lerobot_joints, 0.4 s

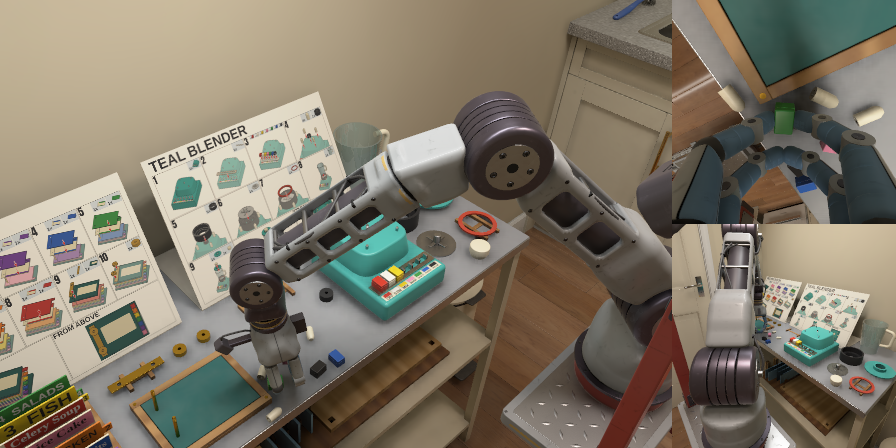R joints -52 41 87 -2 59 78, 682 462 33, -6 -14 -99, 91 -41 0, 12, tips 19 -14 146, 18 15 146, -18 5 143, -18 -6 143. Torso joints 314. Base. Camera 139 881 924, 56 -54 -63, -68 -73 2
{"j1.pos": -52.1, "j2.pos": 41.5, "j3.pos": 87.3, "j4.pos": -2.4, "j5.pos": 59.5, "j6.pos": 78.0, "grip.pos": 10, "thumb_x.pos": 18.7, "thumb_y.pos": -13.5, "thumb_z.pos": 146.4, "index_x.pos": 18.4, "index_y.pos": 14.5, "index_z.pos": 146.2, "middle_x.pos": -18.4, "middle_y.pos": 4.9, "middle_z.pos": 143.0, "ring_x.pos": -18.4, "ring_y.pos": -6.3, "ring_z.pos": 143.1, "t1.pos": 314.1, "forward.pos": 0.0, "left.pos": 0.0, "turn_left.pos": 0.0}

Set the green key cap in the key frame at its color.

{"j1.pos": -46.3, "j2.pos": 31.6, "j3.pos": 98.3, "j4.pos": -1.4, "j5.pos": 57.8, "j6.pos": 83.6, "grip.pos": 0, "thumb_x.pos": 18.7, "thumb_y.pos": -1.0, "thumb_z.pos": 141.4, "index_x.pos": 18.4, "index_y.pos": -3.0, "index_z.pos": 139.2, "middle_x.pos": -18.4, "middle_y.pos": -2.5, "middle_z.pos": 139.6, "ring_x.pos": -18.4, "ring_y.pos": 1.1, "ring_z.pos": 139.7, "t1.pos": 314.1, "forward.pos": 0.1, "left.pos": 0.0, "turn_left.pos": 0.0}
